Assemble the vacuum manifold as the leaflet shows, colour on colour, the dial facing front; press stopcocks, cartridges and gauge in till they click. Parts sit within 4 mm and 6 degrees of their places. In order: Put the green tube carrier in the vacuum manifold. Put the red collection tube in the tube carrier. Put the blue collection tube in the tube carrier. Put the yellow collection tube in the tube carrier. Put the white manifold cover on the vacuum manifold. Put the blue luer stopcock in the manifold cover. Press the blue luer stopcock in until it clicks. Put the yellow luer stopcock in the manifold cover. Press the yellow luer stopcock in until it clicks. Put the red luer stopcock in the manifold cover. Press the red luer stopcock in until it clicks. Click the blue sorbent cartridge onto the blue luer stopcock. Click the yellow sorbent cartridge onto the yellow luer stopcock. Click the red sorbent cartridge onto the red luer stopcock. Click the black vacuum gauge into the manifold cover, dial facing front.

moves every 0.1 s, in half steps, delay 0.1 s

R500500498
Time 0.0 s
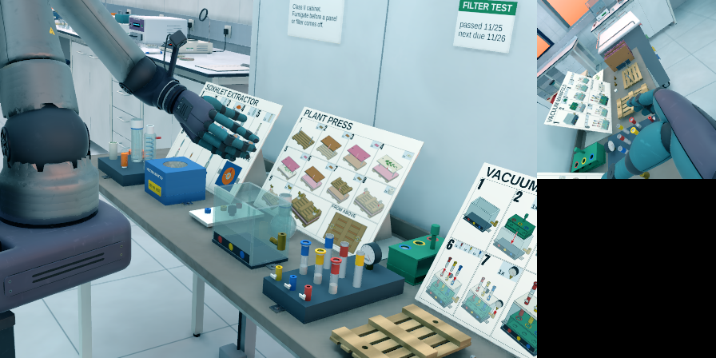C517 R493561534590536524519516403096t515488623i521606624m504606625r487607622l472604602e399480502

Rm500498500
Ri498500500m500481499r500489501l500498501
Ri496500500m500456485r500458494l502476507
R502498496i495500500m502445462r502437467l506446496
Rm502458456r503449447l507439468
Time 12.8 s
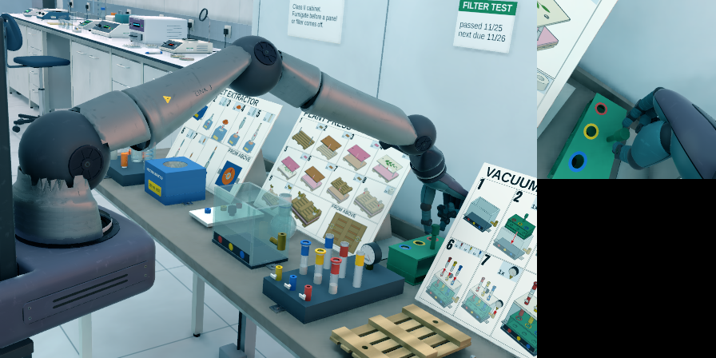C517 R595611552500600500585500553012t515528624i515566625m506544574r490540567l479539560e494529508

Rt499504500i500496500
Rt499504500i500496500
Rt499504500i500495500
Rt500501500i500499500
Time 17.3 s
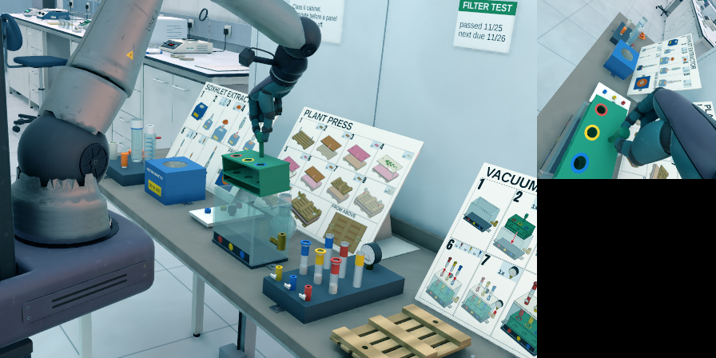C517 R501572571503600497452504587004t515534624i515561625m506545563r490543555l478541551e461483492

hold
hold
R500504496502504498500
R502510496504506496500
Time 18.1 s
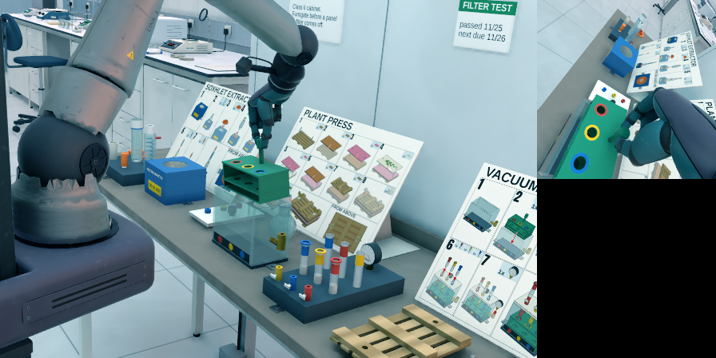C517 R501576571504600499454503589004t515534624i515561625m506545563r490543555l478541551e461483492

R494502505
hold
R498498500502500502500
R502500496504500502500
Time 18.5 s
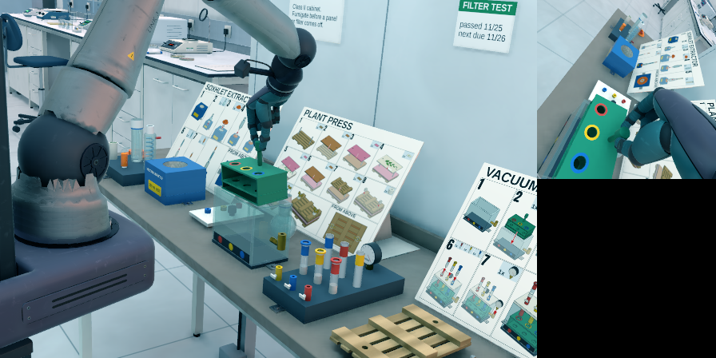C517 R500577572504600499454503589004t515534624i515561625m506545563r490543555l478541551e461484493

R503502492506500503500
R503502490
R499500488504500504500
R497498488
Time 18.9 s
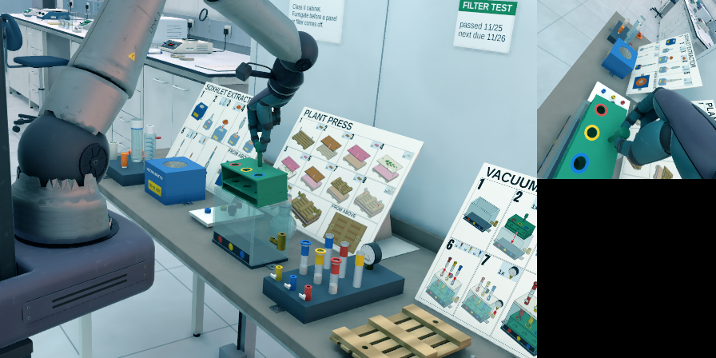C517 R501577572503600502454500589004t515534624i515561625m506545563r490543555l478541551e462483492

R493498489
R493498491
R497502494496500504500
R504504500495500507500
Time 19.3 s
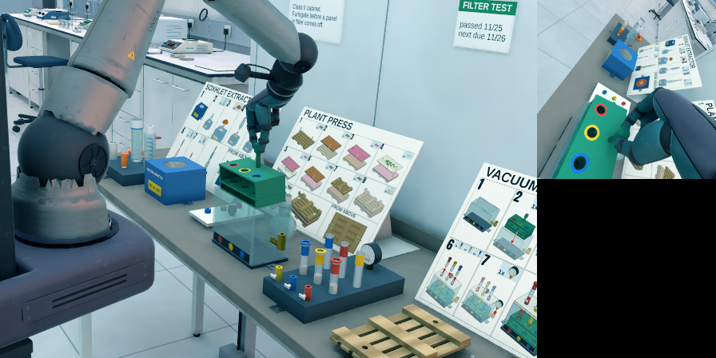C517 R500577570502600502454499589004t515534624i515561625m506545563r490543555l478541551e462483491

R510510503493500511500
R513512505493500511500
R510510503
hold
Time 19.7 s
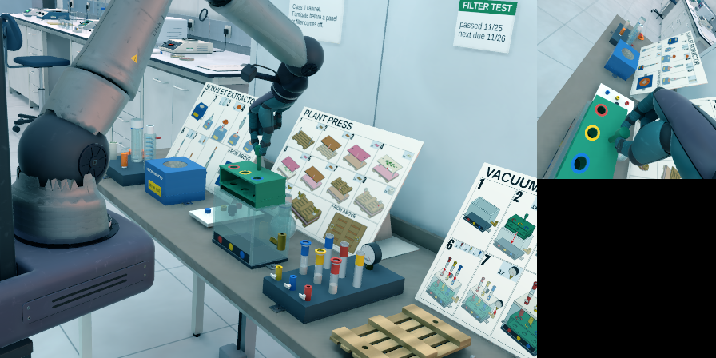C517 R501579571496600498454500589004t515534624i515561625m506545563r490543555l478541551e464486494

hold
hold
R504510500498500504500e515510504
R506524501497502506500e523520511
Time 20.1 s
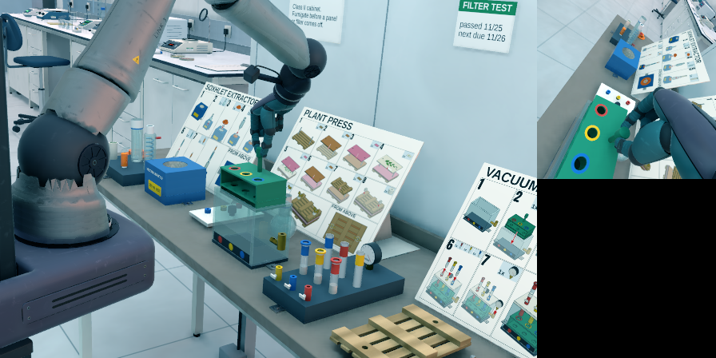C517 R501580571495600498454500589004t515534624i515561625m506545563r490543555l478541551e465487495

R508546501
R504562500498500504500
R500574498
R500580496
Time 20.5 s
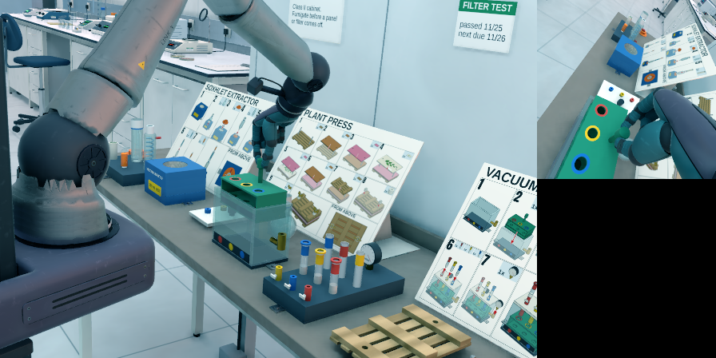C517 R502588572493600496454500589004t515534624i515561625m506545563r490543555l478541551e468490497

R500584496
R500582498
R500570498
R500554498
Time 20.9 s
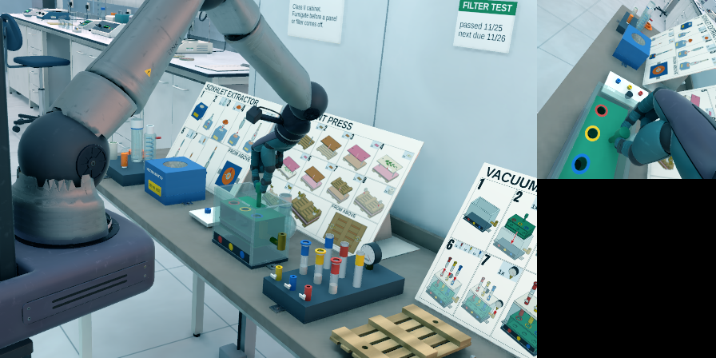C517 R502603572492600496454500589004t515534624i515561625m506545563r490543555l478541551e473497502

R500536496
R500524496
R500512498
hold
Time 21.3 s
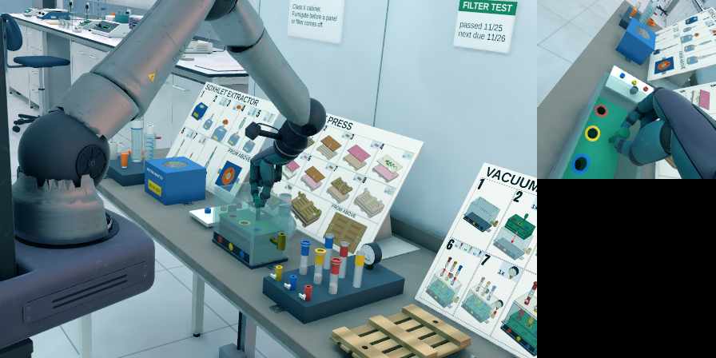C517 R502608572492600496454500589004t515534624i515561625m506545563r490543555l478541551e475500504

R500500498
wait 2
Rt501509497i501491497
R500496498t501500500i500499500
Rt500498500i500502500
Rt500496500i500504500
Rt500494500i500505500m500500502r500499502l500499501
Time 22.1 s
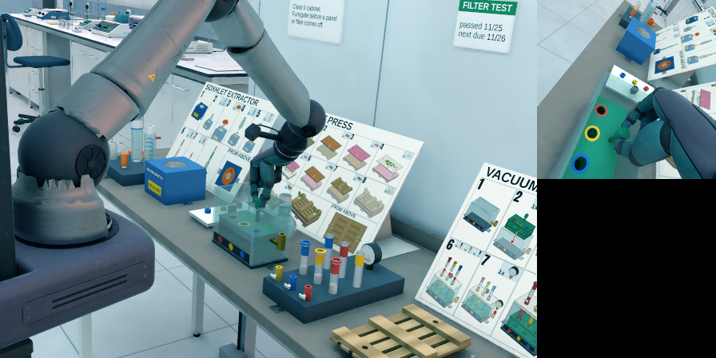C517 R502609572492600496454500589008t515531624i515563625m506545563r490543555l478541551e475500504

Ri499505500m500499506r500496504l501497503
Ri499502500m500499504r500499505l501498505
Rm500499507r500499503l500499503
R500490498i500499500r500500506l500500502
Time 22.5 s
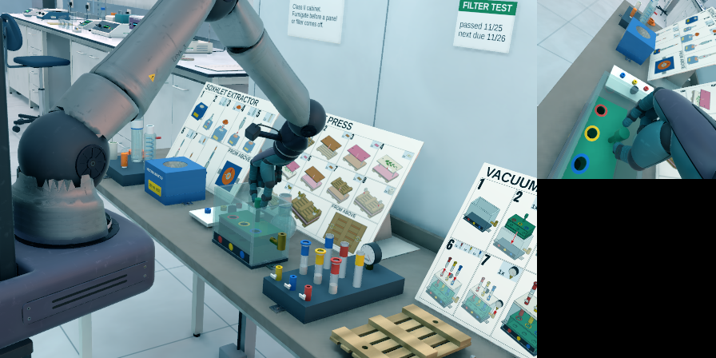C517 R502608572492600496454500589015t515526624i515568626m506544567r490541560l479539555e475500504

R500474498m500500505l500500502
R502446496r500499505e490474483
R501416494m500500502e481462472
R518408478500506502500l500500502
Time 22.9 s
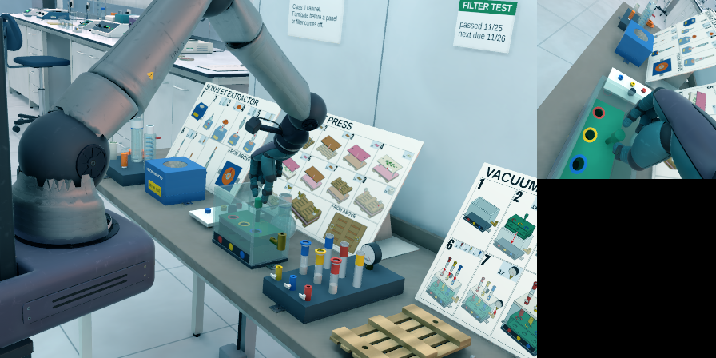C517 R502604572492600496454500589014t515526624i515568626m506544573r490540566l478539557e474498503

R541422451501514506500
R566452424501522510500
R582484406501528512500l501500501
R589506399501530512500
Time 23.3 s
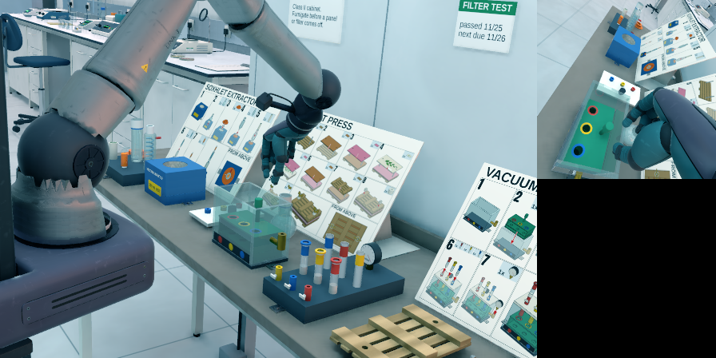C517 R509592564489599497461498592014t515526624i515567626m507543574r491540566l478539559e473492496

R591516397501530512500
R591518395501530512500e554512462
R593518395501530512500e556516459
R593518395503530512500
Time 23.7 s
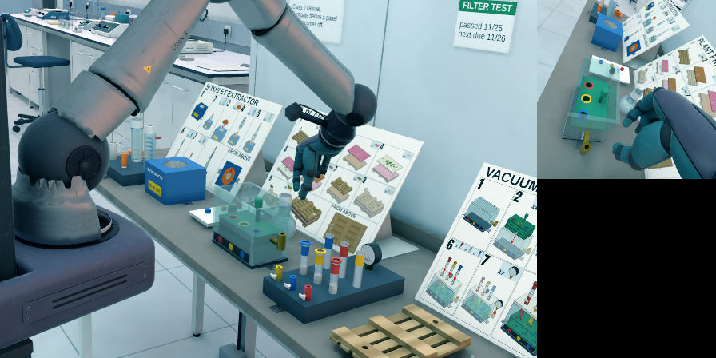C517 R526595546481598501480495598014t515526624i515567626m507543574r491540566l479539559e482492488

R591520395503530512500
R584528404503528512500
R571542417503524510500
R551556438503518506500
